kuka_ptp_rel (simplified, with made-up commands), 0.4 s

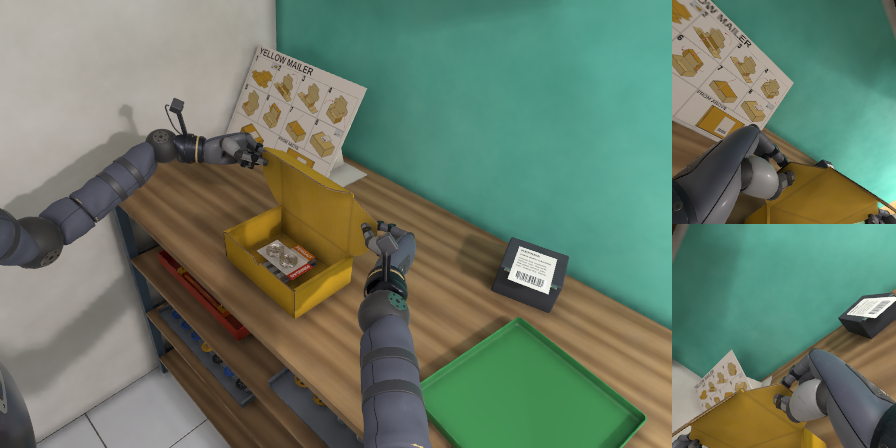R joints 60 32 -73 83 2 -8 148, 689 1 994, 21 97 -15, 98 -22 0, 0, tips 15 39 124, 17 52 125, 7 44 63, -10 41 57, -22 41 51. L joints 28 30 5 75 92 -53 23, 674 312 993, 30 -94 -15, -95 -30 1, 0, tips 15 -38 124, 17 -51 125, 6 -45 63, -10 -42 56, -22 -42 51. Torso joints 676. Base. Camera 189 -424 1501, 55 57 -61, 75 -66 6

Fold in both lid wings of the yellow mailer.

R: PTP_REL {A1 -11.86, A2 -4.78, A3 11.82, A4 9.39, A5 -11.01, A6 -20.63, A7 -0.95}
R: SET_middle({middle_x 0.0, middle_y 1.1, middle_z -0.5})
R: SET_ring({ring_x -0.5, ring_y 0.9, ring_z -0.3})
R: SET_little({little_x -0.3, little_y 0.9, little_z -0.6})
L: PTP_REL {A1 -10.28, A2 -1.19, A3 -0.34, A4 16.09, A5 -19.42, A6 14.96, A7 21.19}
L: GRIP(0.3)
